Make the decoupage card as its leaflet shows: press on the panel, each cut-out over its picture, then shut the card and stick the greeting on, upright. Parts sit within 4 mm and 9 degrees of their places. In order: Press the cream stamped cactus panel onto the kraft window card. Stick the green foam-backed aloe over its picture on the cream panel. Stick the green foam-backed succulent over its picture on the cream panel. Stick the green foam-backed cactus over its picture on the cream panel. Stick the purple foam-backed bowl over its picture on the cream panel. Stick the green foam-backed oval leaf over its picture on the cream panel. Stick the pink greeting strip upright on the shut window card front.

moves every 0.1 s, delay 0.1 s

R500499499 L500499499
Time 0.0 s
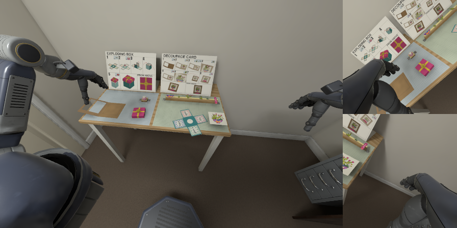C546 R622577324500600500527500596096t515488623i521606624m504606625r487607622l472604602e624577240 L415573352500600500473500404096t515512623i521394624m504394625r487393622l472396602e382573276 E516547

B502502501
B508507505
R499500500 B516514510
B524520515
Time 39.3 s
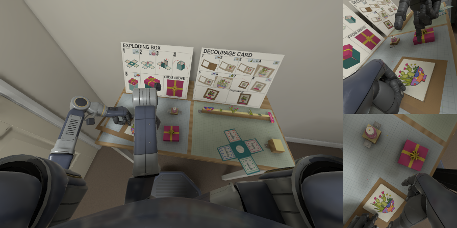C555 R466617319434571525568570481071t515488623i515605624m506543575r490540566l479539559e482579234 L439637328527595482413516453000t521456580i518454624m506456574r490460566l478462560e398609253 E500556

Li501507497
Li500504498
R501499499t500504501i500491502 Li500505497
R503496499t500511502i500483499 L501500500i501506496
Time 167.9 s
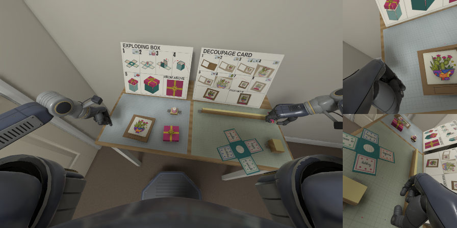C556 R631626324500600500403500525012t518528606i517566608m506544574r490540566l478539560e625565254 L420621319526592471511467406000t521456580i517453624m506456574r490460566l478462560e371551241 E500556

hold
hold
hold
hold
L499500499
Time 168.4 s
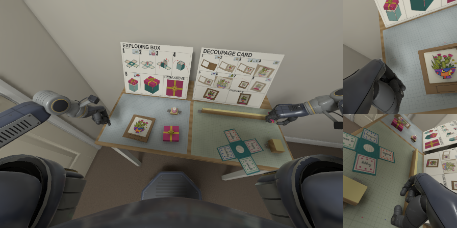C556 R631626324500600500403500525012t518528606i517566608m506544574r490540566l478539560e625565253 L420621319526592471510467406000t521456580i517453624m506456574r490460566l478462560e371551241 E500556

R499499499 L498500499
hold
hold
hold
B500496503
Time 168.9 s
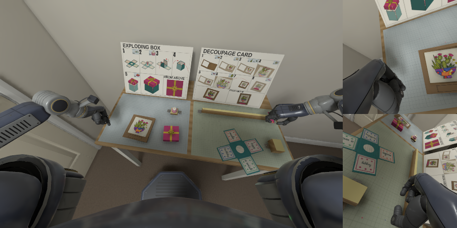C556 R631626324500600500403500525012t518528606i517566608m506544574r490540566l478539560e625565253 L419621319526592471510467406000t521456580i517453624m506456574r490460566l478462560e371551241 E500556

B502483511
B503468522
B504458529
B505457529
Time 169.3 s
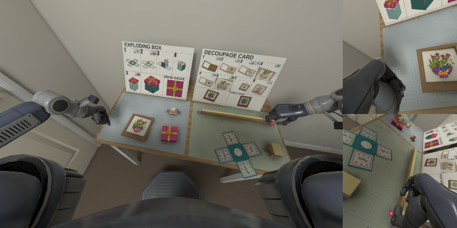C555 R631625324501600500403500525012t518528606i517566608m506544574r490540566l478539560e626565254 L420622319526592470510467406000t521456580i517453624m506456574r490460566l478462560e373551241 E500556

B504464523
B502479514
L494502499
hold
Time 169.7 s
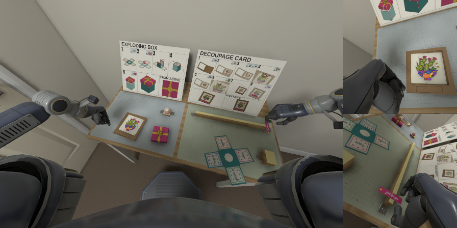C556 R629627324499600500403500525012t518528606i517566608m506544574r490540566l478539560e622565253 L418621319525592470510467406000t521456580i517453624m506456574r490460566l478462560e369551241 E500556

hold
hold
hold
hold
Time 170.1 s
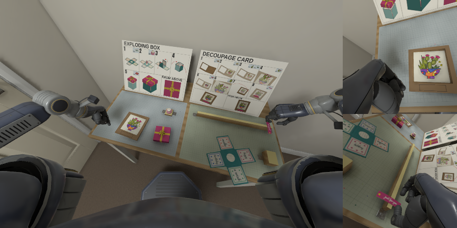C556 R631626324500600500403500525012t518528606i517566608m506544574r490540566l478539560e625565253 L419621319526592470510467406000t521456580i517453624m506456574r490460566l478462560e371551241 E500556

hold
hold
R496504497
R494510495
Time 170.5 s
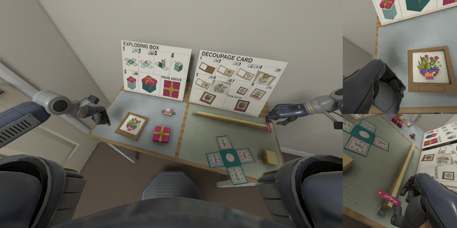C556 R630627324500600500403500525012t518528606i517566608m506544574r490540566l478539560e625566253 L419621319526592471510467406000t521456580i517453624m506456574r490460566l478462560e372551241 E500556

R495513494
R496513495
R497510497
R498506499
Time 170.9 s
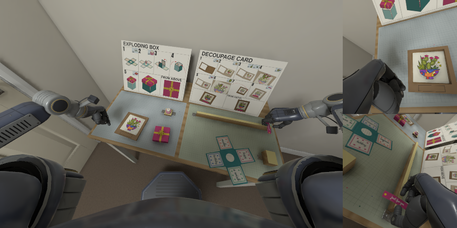C556 R628632322500600500403500525012t518528606i517566608m506544574r490540566l478539560e624569251 L419621319526592471510467406000t521456580i517453624m506456574r490460566l478462560e371551241 E500556

hold
R500500499
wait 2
Rt500504500i501496500
Rt500505500i501495500
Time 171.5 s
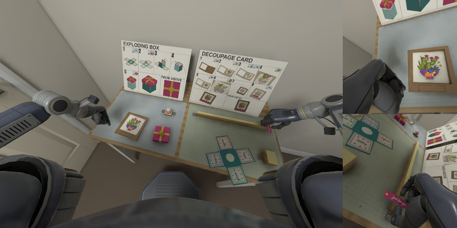C556 R628633322500600500403500525012t518528606i517566608m506544574r490540566l478539560e624570251 L419621319526592471510467406000t521456580i517453624m506456574r490460566l478462560e371551241 E500556

hold
Ri500495500
Ri500495500
Rt500501500i500495500
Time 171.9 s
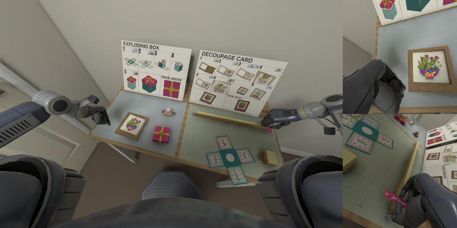C556 R628633322500600500403500525004t518533606i518560608m506544574r490540566l478539560e624570251 L419621319526592471510467406000t521456580i517453624m506456574r490460566l478462560e371551241 E500556

Rt500503500i500501500
Rt500500499i500498499r500500499
Rt500503498i501496498m500500497r500500497l501500498
Rt500501498
Rt500503498i501496498m500500497r500500497l501500497
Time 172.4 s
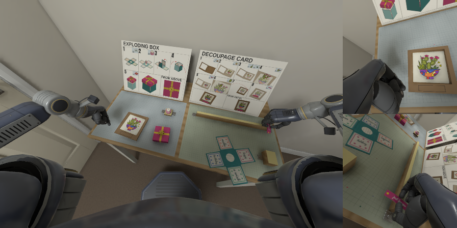C556 R628633322500600500403500525003t518533606i518559608m507544573r490540564l479539559e624570251 L419621319526592471510467406000t521456580i517453624m506456574r490460566l478462560e371551241 E500556

Rt500503499m500500497r500500497
Rt500503499i500496498m500500497r500500497l500500497
Rm500500497r500500497
Rm500500497r500500497l500500498
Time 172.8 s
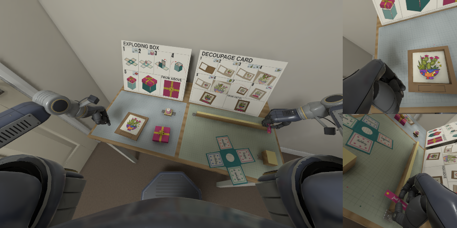C556 R628633322500600500403500525003t518533606i518558608m507544569r490540561l479539555e624570251 L419621319526592471510467406000t521456580i517453624m506456574r490460566l478462560e371551241 E500556

Rm500500497r500501498l500501498
hold
hold
Rm500501499r499501499l500501499 L500501499500503499500
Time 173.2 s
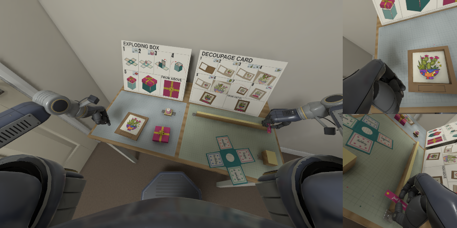C556 R628633322500600500403500525003t518533606i518558608m507544566r490541559l479540553e624570251 L419621319526592471510467406000t521456580i517453624m506456574r490460566l478462560e371551241 E500556

L500502499501506498500
R499499499 L500503499501510496500
R499498499 L501504499501514494500
L501506500501516494500
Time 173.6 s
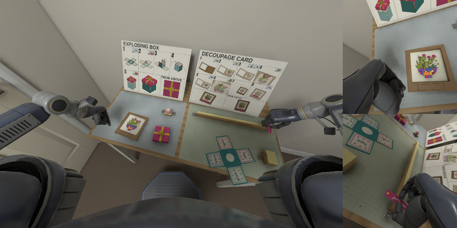C555 R628633322500600500403500525003t518533606i518558608m507545565r490542558l478541552e624570251 L419622319526591469501467405000t521456580i517453624m506456574r490460566l478462560e371554240 E500556

R500497499 L501507499501517494500
R500496499 L501506499501518493500
R499493499 L500506499501518493500e502515509
R494488499500502500500 L500506499501518494500
